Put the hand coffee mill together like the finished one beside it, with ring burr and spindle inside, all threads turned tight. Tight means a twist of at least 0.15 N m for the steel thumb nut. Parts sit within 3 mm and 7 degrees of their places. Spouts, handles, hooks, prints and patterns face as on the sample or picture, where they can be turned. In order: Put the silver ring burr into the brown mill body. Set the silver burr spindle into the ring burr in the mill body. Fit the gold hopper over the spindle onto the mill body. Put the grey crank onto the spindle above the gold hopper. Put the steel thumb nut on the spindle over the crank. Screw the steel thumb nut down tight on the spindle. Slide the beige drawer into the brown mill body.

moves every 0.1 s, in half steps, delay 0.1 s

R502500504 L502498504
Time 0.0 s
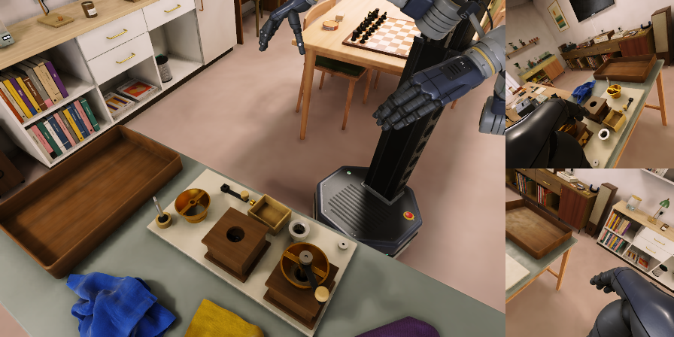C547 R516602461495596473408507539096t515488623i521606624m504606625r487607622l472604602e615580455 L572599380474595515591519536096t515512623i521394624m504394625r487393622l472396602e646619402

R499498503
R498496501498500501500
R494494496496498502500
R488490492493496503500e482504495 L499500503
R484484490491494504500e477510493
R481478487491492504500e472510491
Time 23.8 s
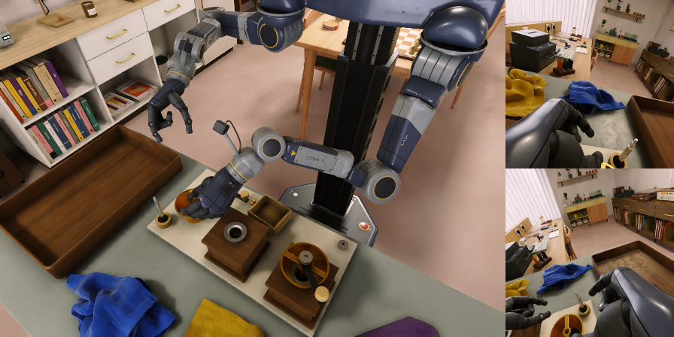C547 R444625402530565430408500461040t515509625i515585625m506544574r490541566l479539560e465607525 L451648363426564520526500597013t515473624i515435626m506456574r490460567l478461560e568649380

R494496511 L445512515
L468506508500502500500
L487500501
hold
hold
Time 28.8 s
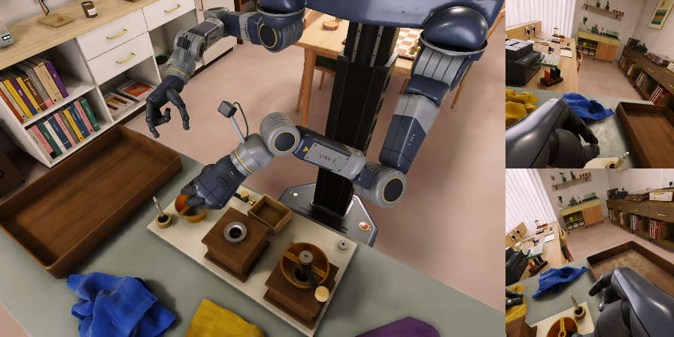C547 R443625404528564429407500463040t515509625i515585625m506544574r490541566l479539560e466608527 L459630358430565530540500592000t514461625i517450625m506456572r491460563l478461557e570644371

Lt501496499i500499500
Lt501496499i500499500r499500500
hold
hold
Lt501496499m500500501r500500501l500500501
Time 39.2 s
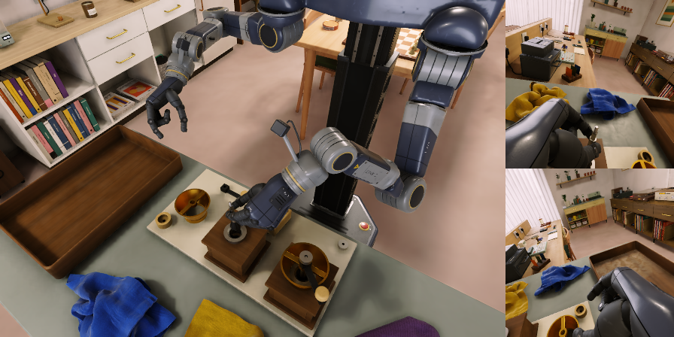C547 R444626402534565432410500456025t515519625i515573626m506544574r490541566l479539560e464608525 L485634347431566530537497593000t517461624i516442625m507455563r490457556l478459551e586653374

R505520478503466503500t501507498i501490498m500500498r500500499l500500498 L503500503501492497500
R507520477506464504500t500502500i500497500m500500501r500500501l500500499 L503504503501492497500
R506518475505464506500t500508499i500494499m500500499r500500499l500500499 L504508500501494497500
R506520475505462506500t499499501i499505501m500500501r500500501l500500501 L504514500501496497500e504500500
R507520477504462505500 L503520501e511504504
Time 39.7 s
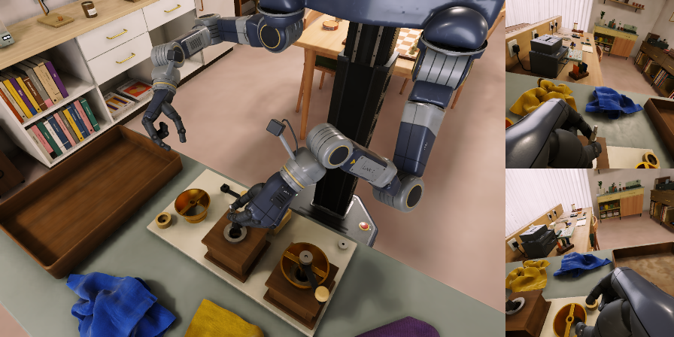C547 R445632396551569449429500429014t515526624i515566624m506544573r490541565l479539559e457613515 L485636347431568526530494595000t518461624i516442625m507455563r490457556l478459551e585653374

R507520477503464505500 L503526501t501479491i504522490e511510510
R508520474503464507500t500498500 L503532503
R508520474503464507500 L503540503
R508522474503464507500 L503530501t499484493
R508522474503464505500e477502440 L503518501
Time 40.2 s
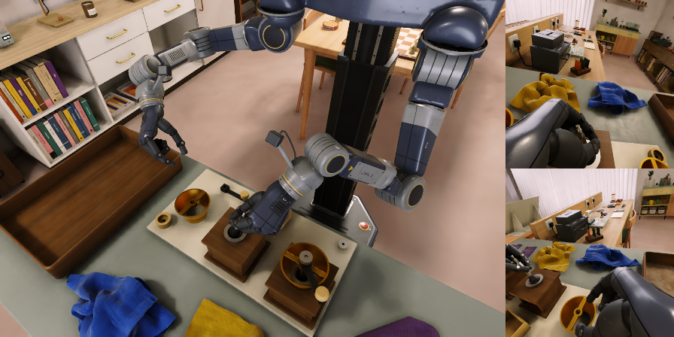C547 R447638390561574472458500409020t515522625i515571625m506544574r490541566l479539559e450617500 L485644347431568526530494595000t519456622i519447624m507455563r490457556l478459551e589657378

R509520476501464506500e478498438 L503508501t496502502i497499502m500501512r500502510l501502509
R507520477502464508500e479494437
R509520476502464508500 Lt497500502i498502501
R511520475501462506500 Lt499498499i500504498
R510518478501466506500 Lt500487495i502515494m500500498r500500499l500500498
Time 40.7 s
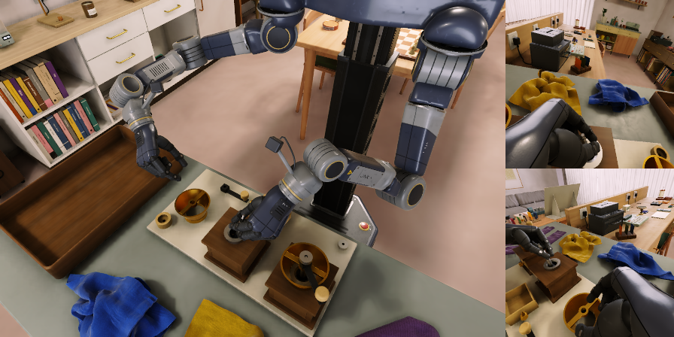C547 R448645384563578495492500400021t515522624i515571625m506544574r490541566l479539559e445616482 L485646347431568526530494595000t516459625i516446626m507456574r490459566l479461560e589657379

R506510489500482504500 Lt501483493i503518493m500500497r500500497l501500497
Lt502479491i504521491m500500497
Lt503476489i505524488m500500497r500500497l501499497
R503498501500500500500 Li505523489m500500497l500500498
R504500498500496500500 Lt502484493i503516492m500500499r500500499l500500499
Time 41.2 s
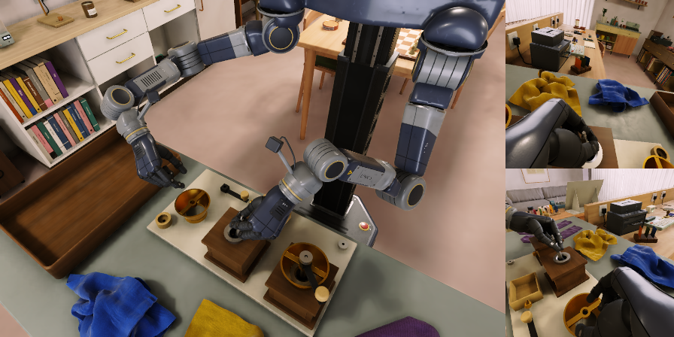C547 R449647383561579502504500400021t515522624i515571625m506544574r490541566l479539559e445616478 L485646347431568526530494595000t515457624i517448625m507456570r490459562l479460556e589657379

R505502496501492502500 L502498499t500501498i500500498m500501503r500500502l500500502
R505506491499488503500 Lt500514500i498487500m500501505r500500504l500500504
R507510486500482504500 Lt500515501i497486501r500500504
R509516482498474505500 Li498489501
R510518480498470505500
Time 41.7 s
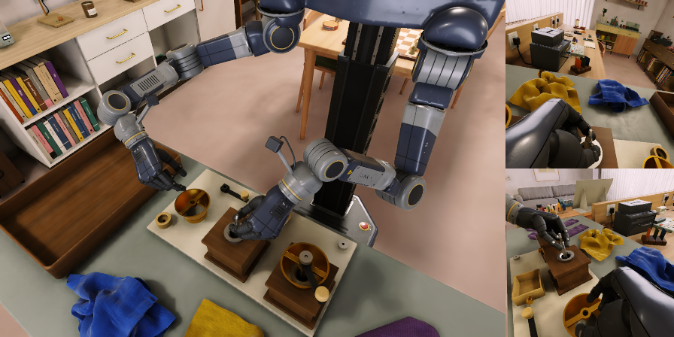C547 R449648381560580508513500401021t515522624i515571625m506544574r490541566l479539559e444615473 L485646347431568526530494595005t515468624i516438625m507457574r490460565l478461559e589657379

R510518480498468505500
R509516482498468505500 Li500499500
R509514482498472505500
R508512485498476505500
R507508490500482504500
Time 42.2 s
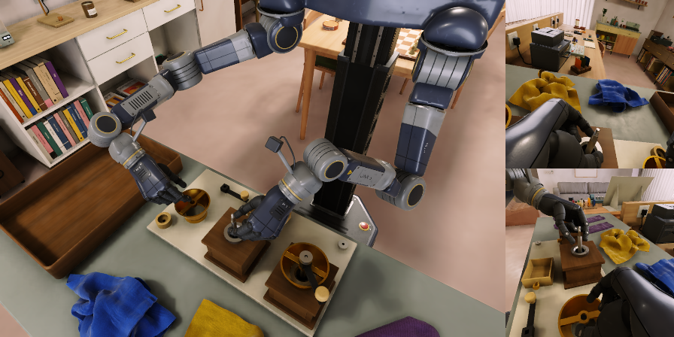C547 R451654376551583523541499409021t515522624i515571625m506544574r490541566l479539559e446613456 L485646347431568526530494595012t515473625i515434625m507457574r490460566l478460559e589657379

R505506496499490503500
R504502498 L503498501
R503500501500498500500
R503498501
hold
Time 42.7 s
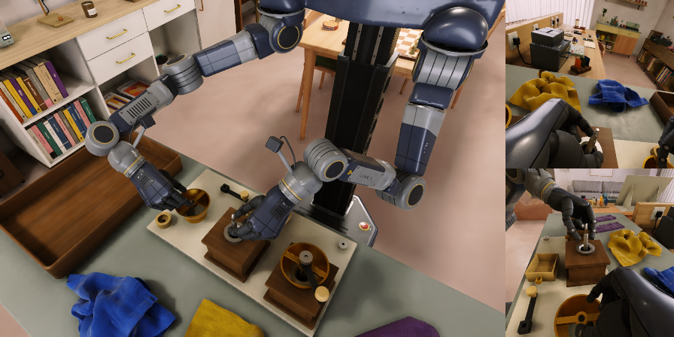C547 R451655374548584527550500413021t515522624i515571625m506544574r490541566l479539559e447613450 L485645347431568526530494595012t515473625i515434625m507457574r490460566l478460559e589657379

hold
hold
R503506503 L511490499t500507500i500493500
R506516504e501500502 L520482495t500508500i500492500
R511526504 L531470490
R511532506499500503500 L541464488
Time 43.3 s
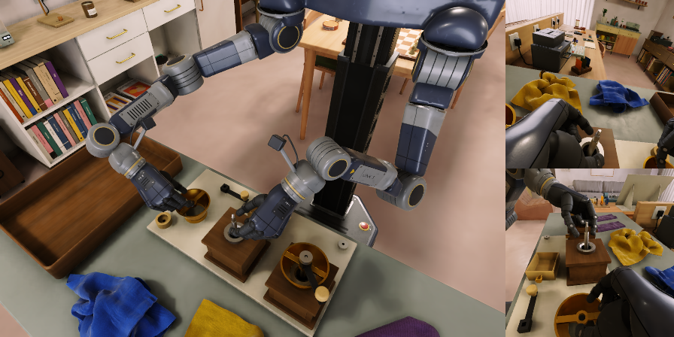C547 R452658375548584527550500413021t515522624i515571625m506544574r490541566l479539559e447613450 L488643346431568526530494595022t515479625i515427625m507457574r490460566l478460559e590657378

R510528507 L555460485498496501500
R507518506 L569460481499492503500
R506510504 L582464482499488503500
L593468481499486503500
L600474482499486503500
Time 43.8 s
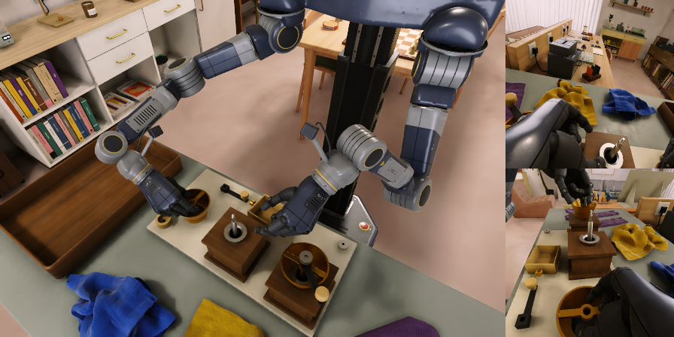C547 R453664376547584527550500413021t515522624i515571625m506544574r490541566l479539559e447616452 L505633341428567520523496597024t515480625i515426625m507457574r490460566l478460559e595658379

L600478482498486501500
L600480482496484502500e534510517
L600482482497484503500e534510517
L601484484499486503500e530510517
L601484484498486501500
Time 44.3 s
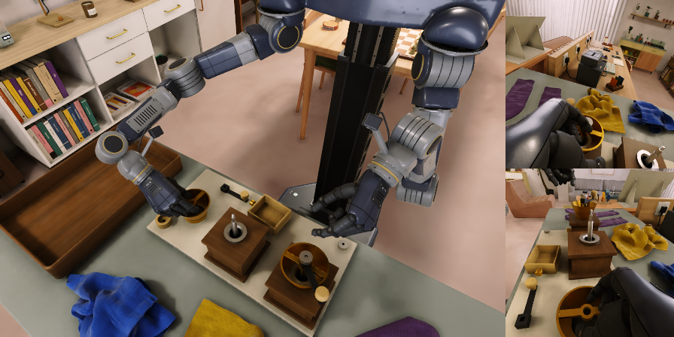C547 R453664375547584527550500413021t515522624i515571625m506544574r490541566l479539559e448616452 L529627336425565509510498600024t515480625i515426625m507457574r490460566l478460559e603661383

L592484484496486502500
L578488488498488501500
L556492492498492501500
L535494495498496501500
L516496497500498500500
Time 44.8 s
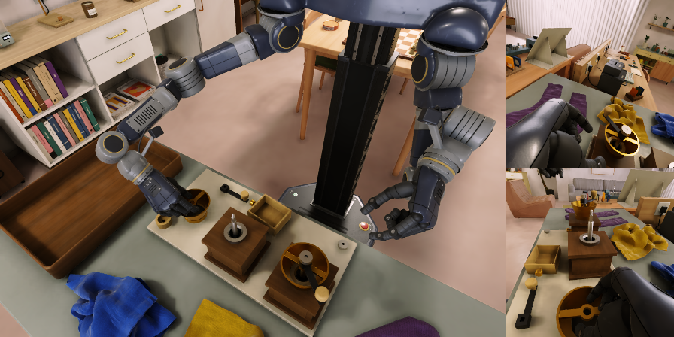C547 R453664375547584527550500413021t515522624i515571625m506544574r490541566l479539559e447616452 L551624331423564499498500600024t515480625i515426625m507457574r490460566l478460559e608663387

L504498500
hold
L501500502
R503498501
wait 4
R501500502t500509500i500491500
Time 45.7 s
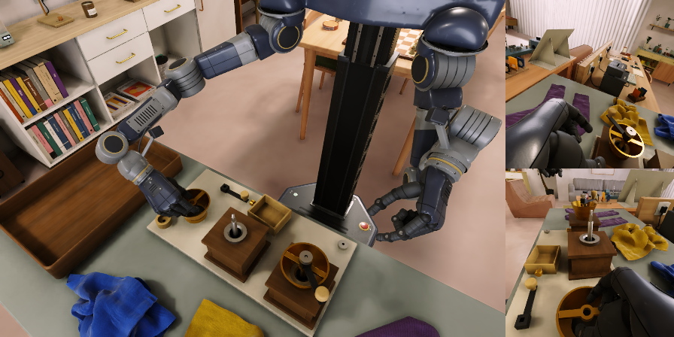C547 R453664375547584527550500413021t515522624i515571625m506544574r490541566l479539559e448616451 L553624331423564498498500600024t515480625i515426625m507457574r490460566l478460559e608663387

R501502502501502497500t501513500i501488500
R501502502t501510500i501490500
R501500502500500500500t501505498i501495498r500500499
Rt501510496i502489496m500500497r500500497l500500498
Rt501516494i502484493l501500497
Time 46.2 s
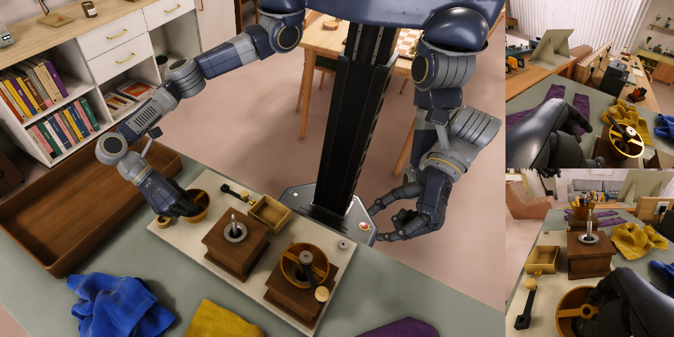C547 R453664375548584527549500413008t515530624i516563625m506544573r490541565l479539559e448616451 L553624331423564498498500600024t515480625i515426625m507457574r490460566l478460559e608663387

Ri502485495m500500497r500500497
R501496502t501516495i502485495m500500497r500500497l501501497
R503486501m500500497
R503472501500502500500m500500497r499500497l500500498
R503460501500512500500t502516495m500500497r499500497l500500498
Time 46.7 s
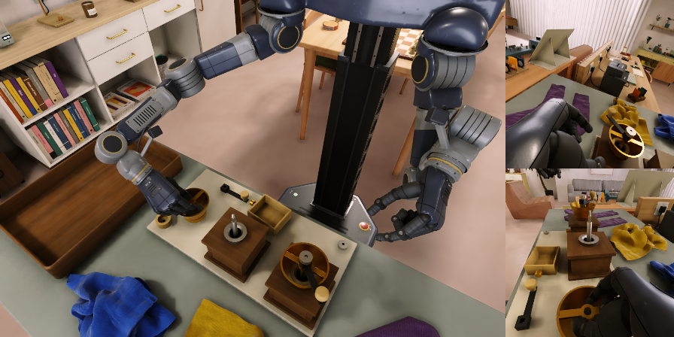C547 R453662375548584527549500413008t515531624i515562625m506544568r490540561l479540555e447615452 L553624331423564498498500600024t515480625i515426625m507457574r490460566l478460559e608663387

R503452501500524500500
R504446500500532500500m500500497r500501497l500501498e485488553
R508446498500534500500
R513448494500536500500m500500497l500501498
R515448491500536500500 L501500502
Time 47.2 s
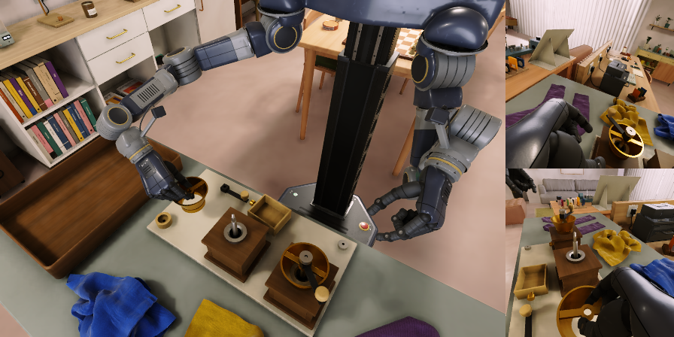C547 R455648374553584512522500403008t515531624i515563625m507544564r490541557l478541552e444613465 L553624331423564498498500600024t515480625i515426625m507457574r490460566l478460559e608663387

R518448487499536498500m500501499r500501499l500501499
R522452485499536498500e494478534
R526454484500536500500
R526456481500536500500
R528458480500538500500
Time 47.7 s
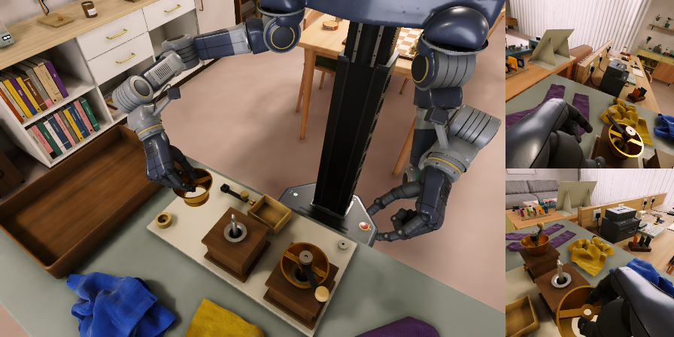C547 R461635368554584494489500401008t515531624i515563625m507545563r490542556l478542551e442607474 L553624331423564498498500600024t515480625i515426625m507457574r490460566l478460559e608663387

R530460479500538500500
R531462477500536500500e494444501
R533464476499536498500
R535466475499536498500
R537468474500536500500
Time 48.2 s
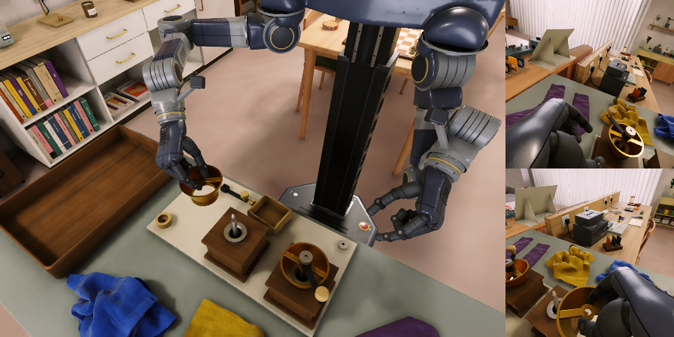C547 R469626361549584476456500410008t515531624i515563625m507545563r490542556l478542551e441592475 L553624331423564498498500600024t515480625i515426625m507457574r490460566l478460559e608663387

R538472473500536500500
R541474470499536498500
R541478470501538497500e510466440
R540484468502538499500e512478431
R538496469500538500500e516478426
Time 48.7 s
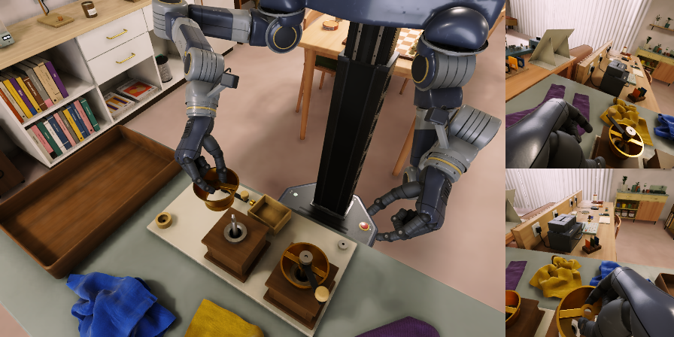C547 R479620352538584461428500430008t515531624i515563625m507545563r490542556l478542551e443579461 L553624331423564498498500600024t515480625i515426625m507457574r490460566l478460559e608663387

R536510472500534500500e518484430
R524536485500524500500e514506445
R513558494499514498500e506522466
R504554500499506498500
R501534502
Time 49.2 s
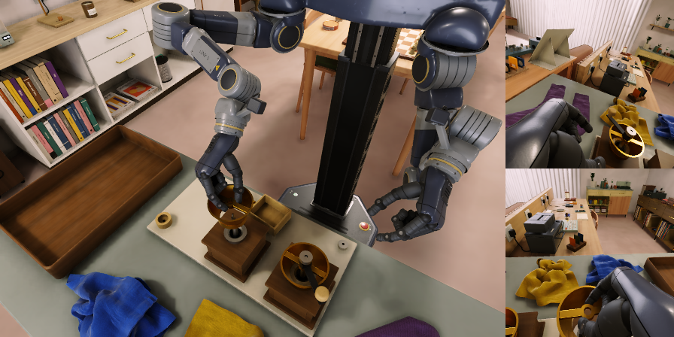C547 R484630347530584454416501445008t515531624i515563625m507545563r490542556l478542551e446581449 L553624331423564498498500600024t515480625i515426625m507457574r490460566l478460559e608663387

R501514502
R502504504
hold
hold
hold
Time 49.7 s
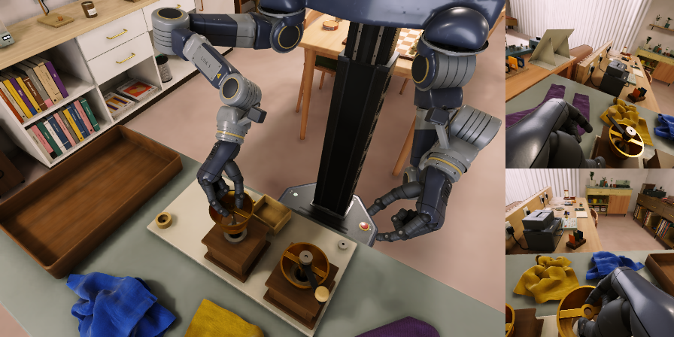C547 R484632347530584454416501445008t515531624i515563625m507545563r490542556l478542551e445582449 L553624331423564498498500600024t515480625i515426625m507457574r490460566l478460559e608663387

hold
hold
R498496501
hold
hold
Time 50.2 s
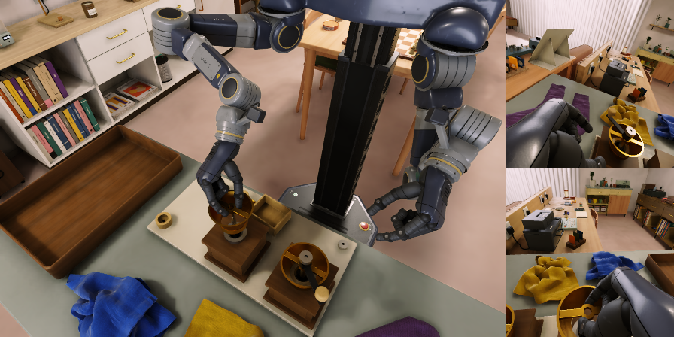C547 R483632347530584454416501445008t515531624i515563625m507545563r490542556l478542551e445582449 L553624331423564498498500600024t515480625i515426625m507457574r490460566l478460559e608663387

hold
R504504500499502503500
R506508499500504504500
R506512499502502504500
R504516500
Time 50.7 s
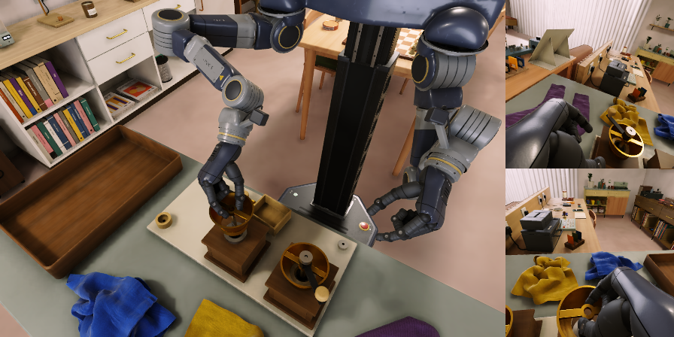C547 R484633347528584454415499447008t515531624i515563625m507545563r490542556l478542551e446582448 L553624331423564498498500600024t515480625i515426625m507457574r490460566l478460559e608663387

R501522502
R502528504
R501530502e500514496
R501530502e503512492
R501524502
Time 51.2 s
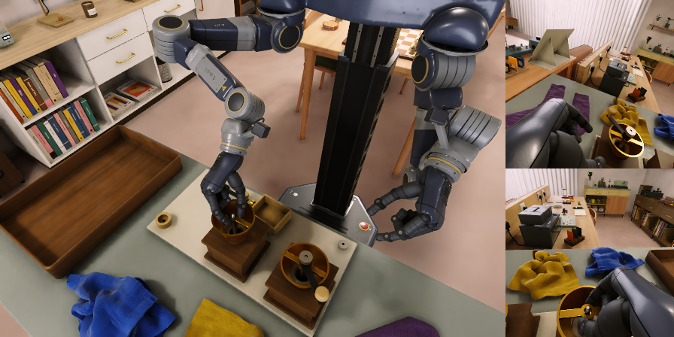C547 R484641347528585455415499447008t515531624i515563625m507545563r490542556l478542551e446587446 L553624331423564498498500600024t515480625i515426625m507457574r490460566l478460559e608663387

R502518504
R502512504
hold
hold
R501498502t501508498i501492498
R501494502t499500500i500499500
